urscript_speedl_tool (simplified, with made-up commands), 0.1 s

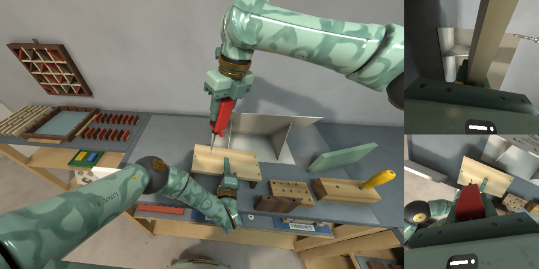R 54 256 333, -11 99 2, 87 9 48, 42. L 99 518 340, 8 0 100, 15 -99 -1, 18. Base. Head 5 46. Camera 627, 0 72 70, 100 0 0

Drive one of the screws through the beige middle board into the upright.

right: speedl(in_tool([0.117, -0.102, 0.064, 0.00, 0.04, -0.32]), a=5)
right: rq_move(252)
left: speedl(in_tool([0.000, 0.000, 0.000, 0.00, 0.00, 0.00]), a=5)
left: rq_move(254)
set_base([0.000, 0.000, 0.00])
set_head([0.00, 0.00])
